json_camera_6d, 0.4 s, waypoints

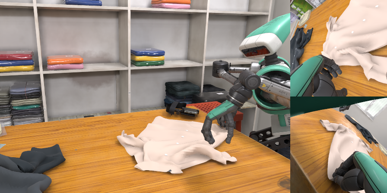R 389 143 1223, -14 98 15, -71 1 -70, 0, tips 15 44 124, 21 51 126, 4 44 124, -13 47 122, -28 49 109. L 253 146 867, 8 100 4, 90 -5 -44, 36, tips 15 -21 124, 21 -72 125, 4 -72 125, -13 -73 122, -27 -75 109. Camera 484, 1 -96 -27
{"right": {"position": [0.389, 0.143, 1.223], "rotation": [0.690, 0.208, -0.694, -0.710, 0.007, -0.704], "gripper": 0.000, "thumb": [0.015, 0.044, 0.124], "index": [0.021, 0.051, 0.126], "middle": [0.004, 0.044, 0.124], "ring": [-0.013, 0.047, 0.122], "little": [-0.028, 0.049, 0.109]}, "left": {"position": [0.253, 0.146, 0.867], "rotation": [0.432, -0.070, 0.899, 0.898, -0.053, -0.436], "gripper": 0.036, "thumb": [0.015, -0.021, 0.124], "index": [0.021, -0.072, 0.125], "middle": [0.004, -0.072, 0.125], "ring": [-0.013, -0.073, 0.122], "little": [-0.027, -0.075, 0.109]}}

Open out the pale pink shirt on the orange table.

{"right": {"position": [0.389, 0.143, 1.223], "rotation": [0.690, 0.208, -0.694, -0.710, 0.006, -0.704], "gripper": 0.000, "thumb": [0.021, 0.084, 0.098], "index": [0.018, 0.025, 0.112], "middle": [0.005, 0.035, 0.118], "ring": [-0.013, 0.047, 0.121], "little": [-0.028, 0.049, 0.109]}, "left": {"position": [0.281, 0.164, 0.897], "rotation": [0.743, -0.038, 0.668, 0.667, 0.126, -0.734], "gripper": 0.036, "thumb": [0.015, -0.021, 0.124], "index": [0.021, -0.072, 0.125], "middle": [0.004, -0.072, 0.125], "ring": [-0.013, -0.073, 0.122], "little": [-0.027, -0.075, 0.109]}}
